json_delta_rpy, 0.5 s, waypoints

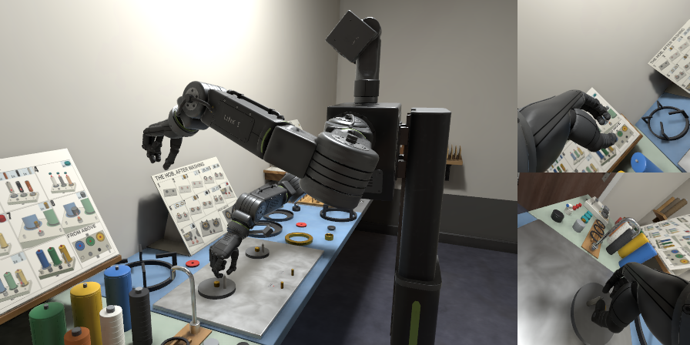R 377 212 56, 8 4 -100, 34 94 7, 6, tips 15 26 90, 15 53 92, 5 36 62, -8 34 55, -18 33 50. L 440 381 399, 34 -9 -94, -91 24 -35, 22, tips 13 -22 104, 20 -56 105, 5 -56 105, -8 -34 55, -18 -33 50. Base. Camera -61 1082 555, 35 -91 -21, -93 -36 0

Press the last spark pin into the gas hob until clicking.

{"right": {"position": {"x": -5.2, "y": -11.3, "z": 7.1}, "rotation": {"roll": 0.0, "pitch": 0.1, "yaw": 0.0}, "thumb": {"thumb_x": 0.1, "thumb_y": 0.1, "thumb_z": 0.0}, "index": {"index_x": 0.0, "index_y": -0.1, "index_z": -0.1}, "middle": {"middle_x": 0.0, "middle_y": 0.2, "middle_z": -0.5}, "ring": {"ring_x": 0.0, "ring_y": 0.3, "ring_z": -0.7}, "little": {"little_x": -0.5, "little_y": 0.1, "little_z": -0.5}}, "left": {"thumb": {"thumb_x": 0.2, "thumb_y": -0.2, "thumb_z": 0.0}, "middle": {"middle_x": 0.3, "middle_y": -0.3, "middle_z": -0.7}, "ring": {"ring_x": 0.0, "ring_y": 0.0, "ring_z": -0.3}, "little": {"little_x": 0.2, "little_y": 0.0, "little_z": 0.0}}, "base": {"forward": -0.1, "left": -0.1, "turn_left": 0.0}}
